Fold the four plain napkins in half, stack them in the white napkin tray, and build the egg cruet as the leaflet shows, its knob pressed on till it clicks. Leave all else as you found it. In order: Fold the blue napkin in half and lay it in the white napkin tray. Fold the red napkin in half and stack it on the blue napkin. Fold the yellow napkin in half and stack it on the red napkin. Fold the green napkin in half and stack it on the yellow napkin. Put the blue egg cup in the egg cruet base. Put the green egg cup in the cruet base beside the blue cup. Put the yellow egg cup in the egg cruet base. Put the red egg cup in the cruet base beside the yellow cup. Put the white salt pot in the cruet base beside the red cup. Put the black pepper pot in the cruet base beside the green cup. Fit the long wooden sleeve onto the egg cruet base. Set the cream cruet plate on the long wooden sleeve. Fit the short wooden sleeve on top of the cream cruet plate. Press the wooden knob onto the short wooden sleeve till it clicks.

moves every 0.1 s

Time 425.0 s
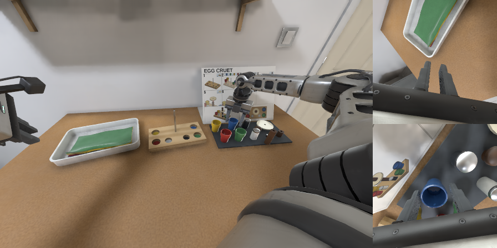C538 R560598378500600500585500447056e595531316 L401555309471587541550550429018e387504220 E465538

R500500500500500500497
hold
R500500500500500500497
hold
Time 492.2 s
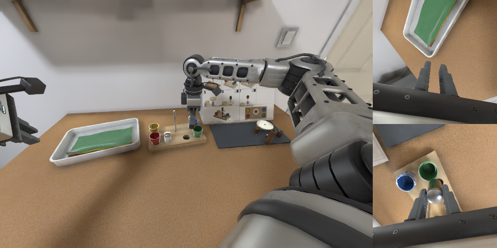C538 R504580357500600500501500400029e572525331 L401556309471587541550550429018e387504220 E465538

R486518497
R491520498
R495519499
R498514500
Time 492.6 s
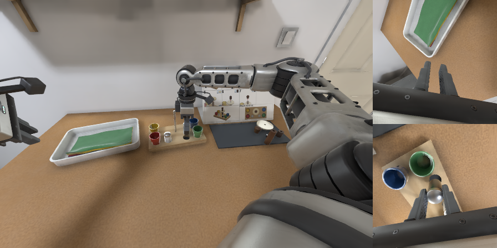C538 R500588356500600500501500400029e568528333 L401556309471587541550550429018e387504220 E465538

R500507500
hold
hold
hold
R500502500
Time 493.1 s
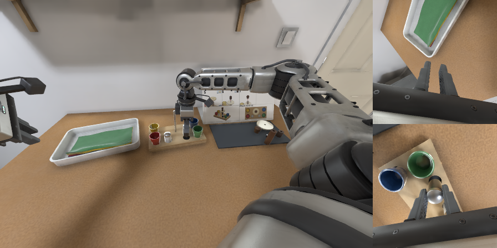C538 R500590356500600500501500400029e568528333 L401556309471587541550550429018e387504220 E465538

R500504500
R500505500
R500505500
R500505500e499497500
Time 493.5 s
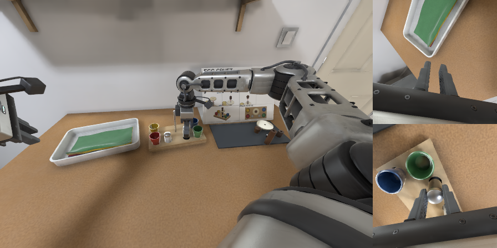C538 R500592356500600500501500400029e568529333 L401556309471587541550550429018e387504220 E465538

R500505500e500499500
R500504500e500500500
R500505500
R500505500
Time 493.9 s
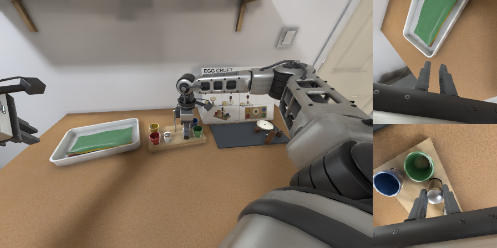C538 R500594356500600500501500400029e568529333 L401556309471587541550550429018e387504220 E465538

R500505500
R500505500
R500505500
R500505500
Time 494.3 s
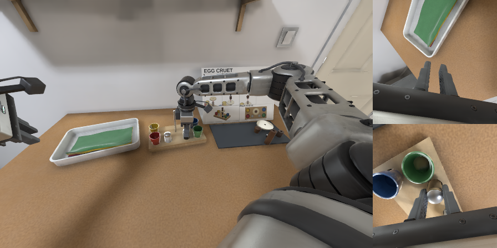C538 R500596356500600500501500400029e567530333 L401556309471587541550550429018e387504220 E465538

R500504500
R500503500
hold
R500500500
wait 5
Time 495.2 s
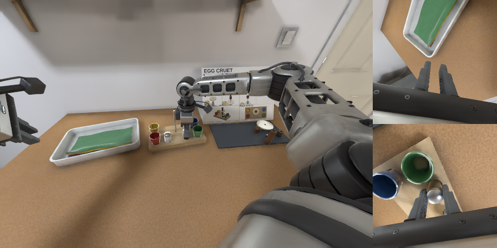C538 R500596356500600500501500400029e567530333 L401556309471587541550550429018e387504220 E465538

R500500500500500500511
hold
hold
R500498500
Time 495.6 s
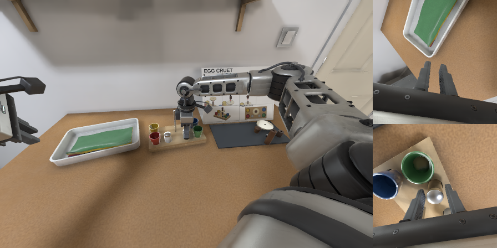C538 R500596356500600500501500400040e567530333 L401556309471587541550550429018e387504220 E465538

R500494500
R500488500
R500483500
R500482500
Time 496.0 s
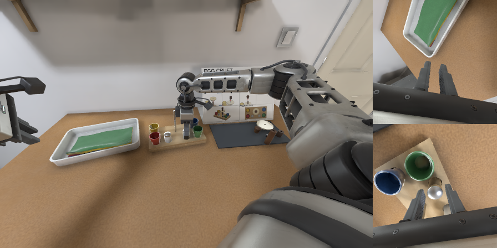C538 R500592356500600500501500400040e568528333 L401556309471587541550550429018e387504220 E465538

R500482500
R500484500
R501488500
R500493500
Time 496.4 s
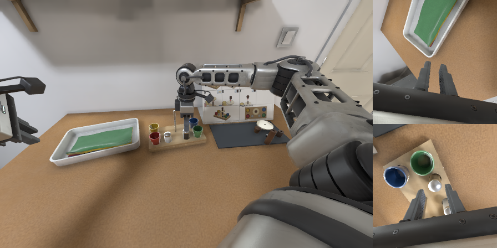C538 R500585356500600500501500400040e568526333 L401556309471587541550550429018e387504220 E465538

hold
hold
hold
R512498499500500500497
